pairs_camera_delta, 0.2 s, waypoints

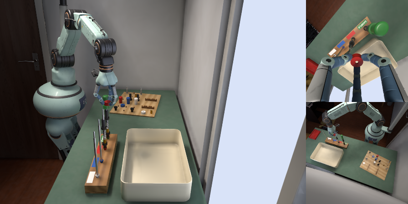R -211 -3 1116, -4 91 41, 93 -11 34, 26, tips 0 -21 146, 17 10 146, -19 11 146. Base. Camera 776, 3 -91 -41

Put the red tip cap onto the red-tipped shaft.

position x=-10 y=+13 z=-17 rotation rx=-0.4 ry=+0.0 rz=+0.0 grip=-14 thumb thumb_x=+0 thumb_y=+8 thumb_z=-3 index index_x=-11 index_y=-5 index_z=-5 middle middle_x=+10 middle_y=-7 middle_z=-5 | base forward=+0 left=+0 turn_left=+0.0
